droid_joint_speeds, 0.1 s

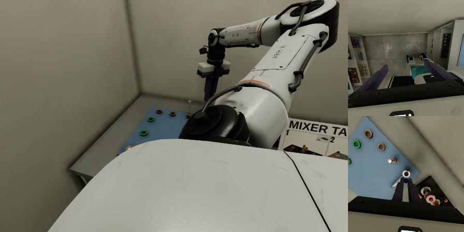R joints 56 134 -83 80 -63 77 4, 38 -731 1028, 1 0 -100, -86 -51 -1, 15. L joints 165 31 -119 82 -31 115 -133, 316 198 1378, 0 0 -100, 0 -100 0, 128. Torso joints 407. Base. Head -79 37. Camera 86 -86 1391, 15 -79 -60, -98 -18 0

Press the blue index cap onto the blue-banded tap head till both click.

[0.17, -0.11, -0.21, -0.76, 0.03, 0.24, -1.04, 1.00, 0.00, -0.01, 0.00, 0.00, 0.00, 0.00, 0.00, 0.00, 0.000, 0.000, 0.000, 0.00, 0.00, 0.00]
